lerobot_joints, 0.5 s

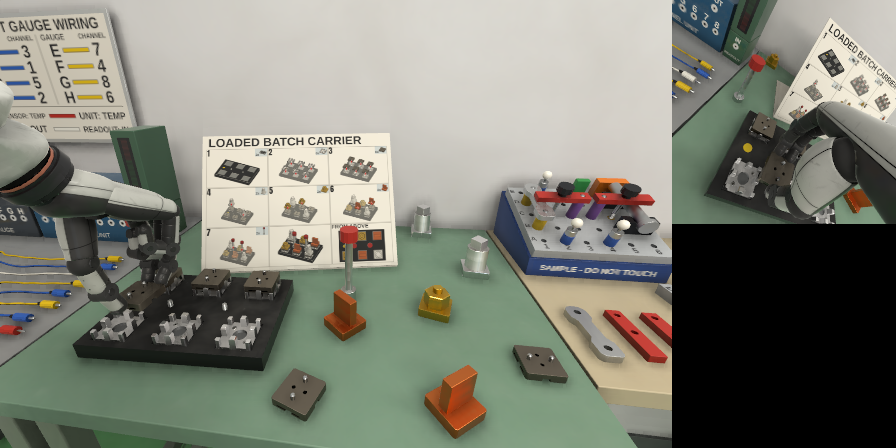R joints -40 -12 125 -52 54 53, 470 232 917, 0 -2 -100, 99 -10 0, 45, tips 21 32 177, 34 98 178, 9 99 178, -14 61 79, -31 59 72. Torso joints 361. Base. Camera 127 -115 1180, 91 13 -40, 14 -99 -1
{"j1.pos": -39.8, "j2.pos": -11.9, "j3.pos": 125.3, "j4.pos": -52.2, "j5.pos": 53.8, "j6.pos": 53.1, "grip.pos": 33, "thumb_x.pos": 20.6, "thumb_y.pos": 31.6, "thumb_z.pos": 176.9, "index_x.pos": 33.6, "index_y.pos": 98.0, "index_z.pos": 178.1, "middle_x.pos": 8.7, "middle_y.pos": 98.5, "middle_z.pos": 177.6, "ring_x.pos": -14.1, "ring_y.pos": 60.6, "ring_z.pos": 79.5, "little_x.pos": -31.0, "little_y.pos": 59.2, "little_z.pos": 72.5, "t1.pos": 361.5, "forward.pos": 0.0, "left.pos": 0.0, "turn_left.pos": 0.0}

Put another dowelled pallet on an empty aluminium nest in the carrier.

{"j1.pos": -42.8, "j2.pos": -9.9, "j3.pos": 127.1, "j4.pos": -49.9, "j5.pos": 46.4, "j6.pos": 53.8, "grip.pos": 22, "thumb_x.pos": 22.8, "thumb_y.pos": 51.5, "thumb_z.pos": 172.7, "index_x.pos": 32.2, "index_y.pos": 87.0, "index_z.pos": 175.3, "middle_x.pos": 9.1, "middle_y.pos": 90.1, "middle_z.pos": 175.5, "ring_x.pos": -14.5, "ring_y.pos": 60.7, "ring_z.pos": 79.4, "little_x.pos": -30.1, "little_y.pos": 58.9, "little_z.pos": 73.3, "t1.pos": 361.6, "forward.pos": 0.2, "left.pos": 0.0, "turn_left.pos": 0.0}
